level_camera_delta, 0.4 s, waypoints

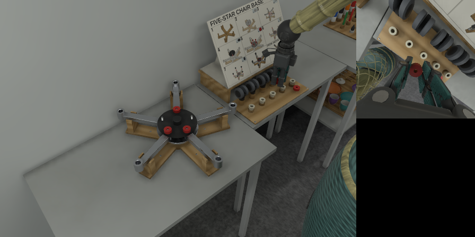R 387 901 1109, 1 100 1, 51 -1 86, 26. Camera 1033, -3 71 70, 100 4 0

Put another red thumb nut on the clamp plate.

R435499469499423500490
